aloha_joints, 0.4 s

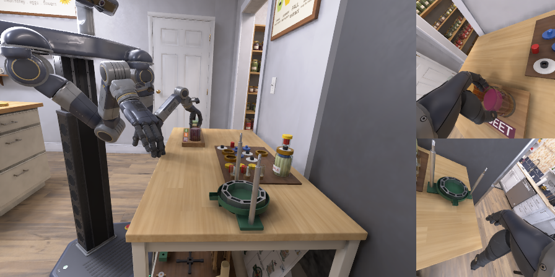R joints -62 47 50 112 -41 -98 -13, 475 -77 209, 0 0 -100, 100 0 0, 96, tips 15 -12 123, 21 106 124, 4 106 125, -13 107 122, -28 104 102. L joints 79 10 -5 124 -6 -97 9, 168 549 128, 0 0 -100, -8 -100 0, 57, tips 16 -9 125, 24 -81 126, 6 -80 125, -10 -43 56, -22 -41 51. Torso joints 593. Base. Camera 927 -436 406, -53 80 -28, 82 56 5
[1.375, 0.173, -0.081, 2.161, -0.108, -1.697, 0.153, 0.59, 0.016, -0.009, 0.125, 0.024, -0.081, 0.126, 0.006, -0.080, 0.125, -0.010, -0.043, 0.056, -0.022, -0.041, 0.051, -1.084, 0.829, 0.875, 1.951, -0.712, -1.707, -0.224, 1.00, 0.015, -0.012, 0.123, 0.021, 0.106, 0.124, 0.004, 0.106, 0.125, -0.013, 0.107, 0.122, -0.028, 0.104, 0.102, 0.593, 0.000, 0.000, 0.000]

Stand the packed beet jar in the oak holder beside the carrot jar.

[1.373, 0.202, -0.078, 2.173, -0.106, -1.735, 0.149, 0.71, 0.016, -0.002, 0.125, 0.024, -0.088, 0.126, 0.006, -0.088, 0.125, -0.010, -0.043, 0.058, -0.021, -0.041, 0.053, -1.084, 0.829, 0.875, 1.950, -0.712, -1.707, -0.223, 1.00, 0.015, -0.012, 0.123, 0.021, 0.106, 0.124, 0.004, 0.106, 0.125, -0.013, 0.107, 0.122, -0.028, 0.104, 0.102, 0.593, 0.000, 0.000, 0.000]
